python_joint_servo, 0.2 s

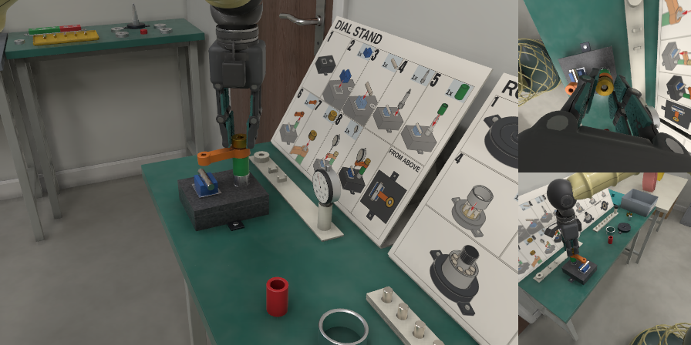R joints 124 28 59 98 -62 -74 2, 754 -57 137, 0 0 -100, 83 -56 0, 26. Torso joints 486. Camera 450 -730 460, 39 79 -48, 89 -45 -1
arm.servo_j([2.158, 0.483, 1.032, 1.702, -1.075, -1.293, 0.026])
arm.gripper.move(0.026)
torso.move(0.486)

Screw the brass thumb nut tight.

arm.servo_j([2.209, 0.455, 0.958, 1.706, -1.022, -1.243, 0.470])
arm.gripper.move(0.017)
torso.move(0.487)
